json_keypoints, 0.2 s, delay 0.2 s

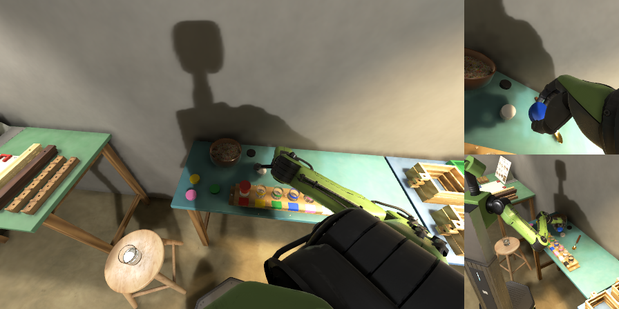R 413 -418 126, 15 -17 -97, 66 -71 23, 38, tips 15 19 125, 25 71 126, 7 72 125, -10 43 56. Base. Head -30 49. Camera 118 -39 701, 57 -33 -75, -50 -87 0
{"arm": {"points": [394.7, -398.7, 242.8, 394.0, -398.0, 119.4, 432.2, -439.0, 132.3], "thumb": [15.4, 18.8, 124.5], "index": [24.5, 71.0, 125.6], "middle": [6.6, 71.8, 125.1], "ring": [-10.0, 43.2, 56.0]}, "base": [0.0, 0.0, 0.000], "head": [-0.525, 0.855]}

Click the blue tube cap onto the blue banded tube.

{"arm": {"points": [394.6, -398.8, 242.8, 399.0, -403.4, 121.1, 427.3, -433.8, 130.7], "thumb": [17.7, 42.9, 119.3], "index": [22.1, 59.1, 123.1], "middle": [6.3, 60.6, 121.7], "ring": [-10.0, 42.8, 56.0]}, "base": [-18.4, 0.0, -0.002], "head": [-0.523, 0.855]}
